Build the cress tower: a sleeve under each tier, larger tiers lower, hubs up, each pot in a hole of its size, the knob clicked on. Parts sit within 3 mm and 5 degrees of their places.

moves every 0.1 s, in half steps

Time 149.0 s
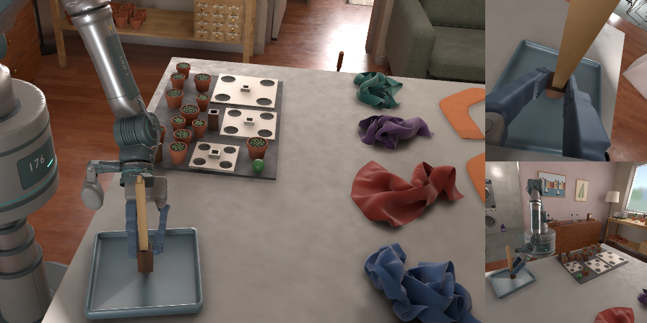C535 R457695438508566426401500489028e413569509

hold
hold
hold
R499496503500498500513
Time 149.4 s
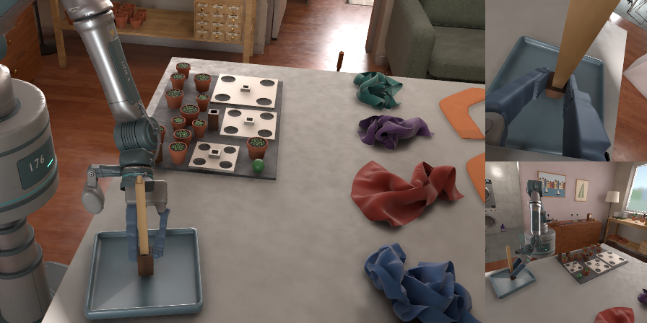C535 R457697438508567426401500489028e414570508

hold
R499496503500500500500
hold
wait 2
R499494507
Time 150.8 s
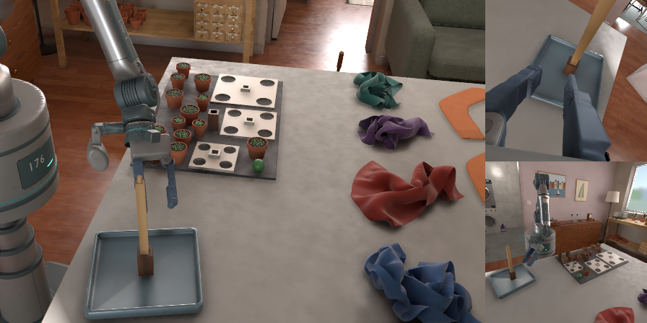C535 R461684464517567427403500477041e407557525

R537496613500478500500
R537498613500478500500
R537498613500478500500
R536500614500476500500
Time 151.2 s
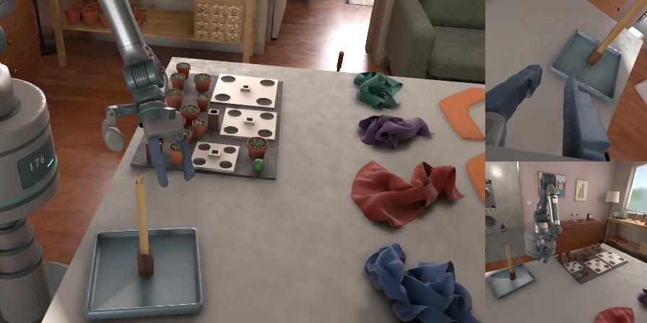C535 R468683486528566430407500463041e409555538

R535500612502476499500
R537500613502476499500
R539500612503476501500
R537500613501474502500
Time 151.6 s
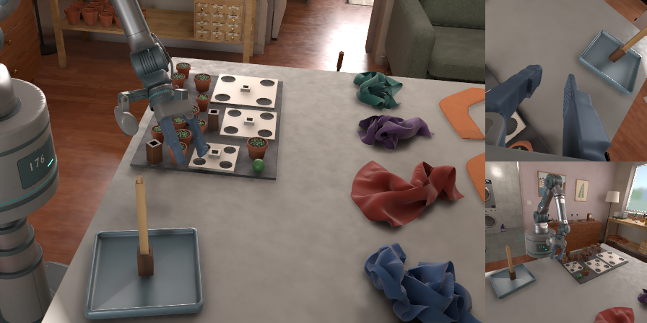C535 R476684509539566436415500448041e410555549

R536500611502474499500
R536500611502474499500
R537502613502474499500
R537500613500474500500
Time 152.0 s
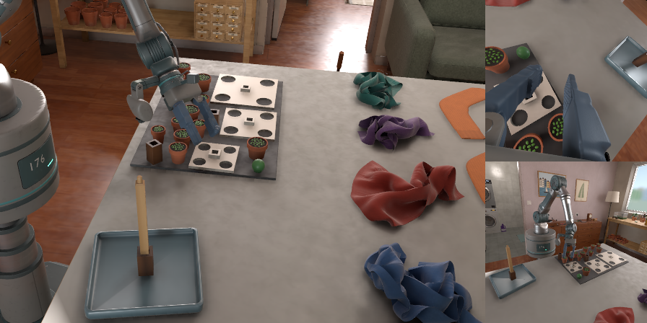C535 R482684529548567443424499436041e410557560

R536500611502474499500
R536500611502474499500
R536502611502474499500
R536502614500474500500
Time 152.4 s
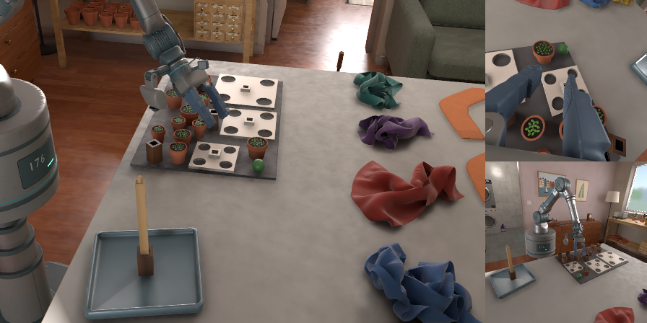C535 R490685552557566452436500423041e410559570

R536502614502474499500
R536500614502474499500
R535500612502476499500
R535502612500476500500
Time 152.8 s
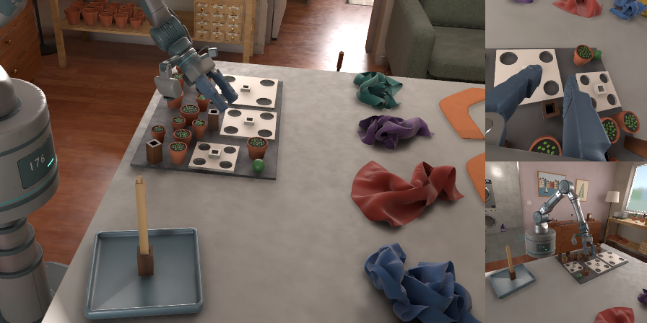C535 R497686575564567462450499413041e410563579

R535502612502476499500
R535504612502476499500
R535502612502476499500
R535504612500476500500
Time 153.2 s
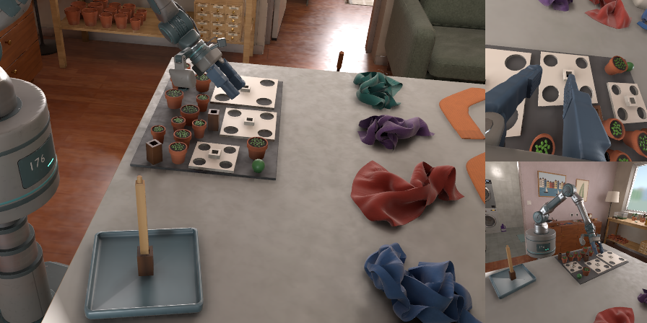C535 R505687601570567474466500406041e411568588

R535502612502478499500
R535504612502480499500
R532506611502480499500
R531508605500480500500
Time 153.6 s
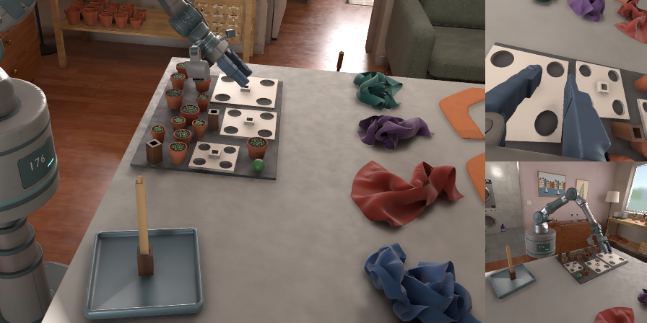C535 R511688621572567483478499402041e413576596

R525508586502484499500
R520508561502488499500
R509504533
hold
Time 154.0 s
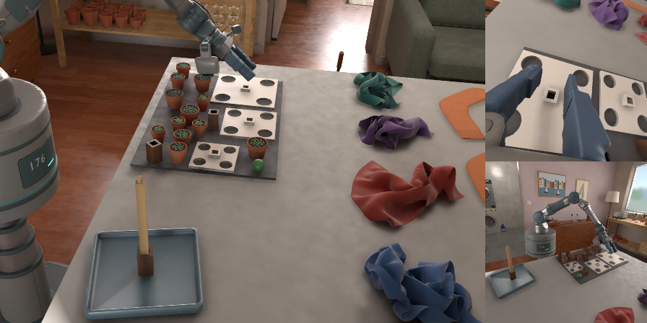C535 R516690637574567490487500401041e414582601

hold
R498496496
hold
hold
hold
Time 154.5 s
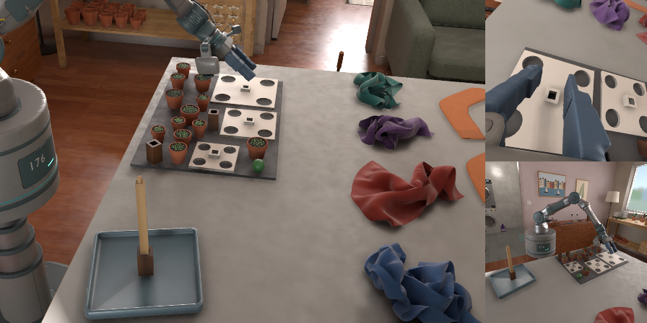C535 R517691638574567491488500401041e414582601

hold
R497494495
hold
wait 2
R496514500
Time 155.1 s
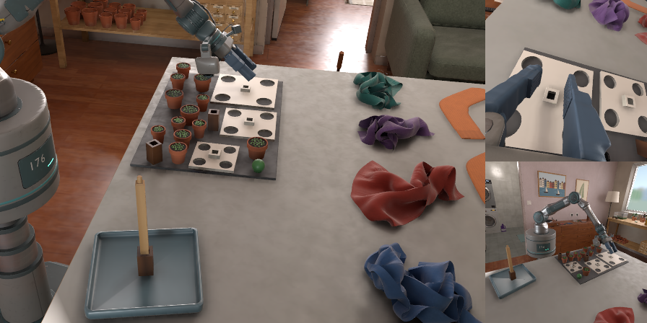C535 R517690637574567491488500401041e414582601

R496528500
R496538500
R497536499
R496528497
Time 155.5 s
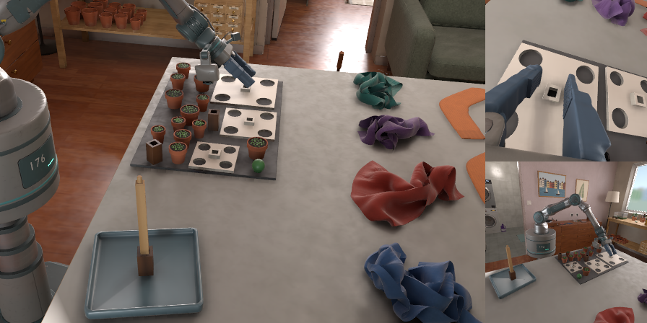C535 R516697637574567491488500401041e416586602

R496518497
R496506500
R496500502
hold
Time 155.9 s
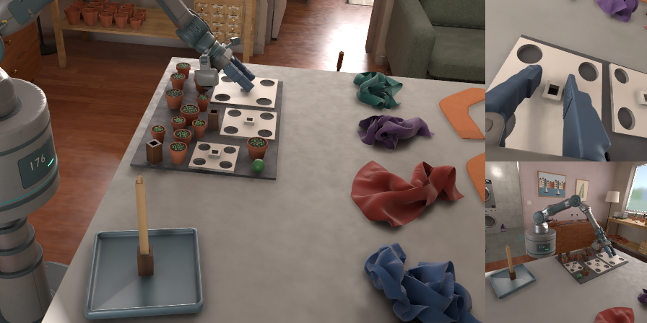C535 R516700638574567491488500401041e417588603

hold
R497498499
R497498499500500500475
hold
R497496499
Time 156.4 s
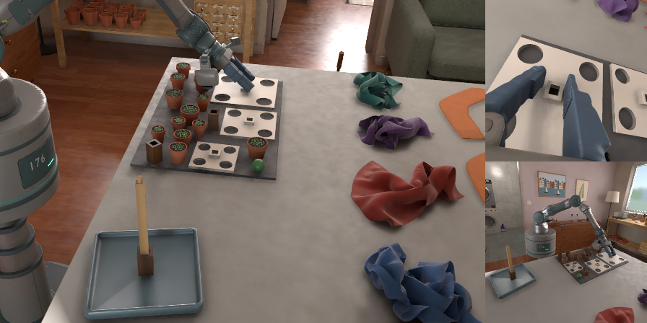C535 R516700638574567491488500401029e417588603

hold
hold
hold
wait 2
R504476494
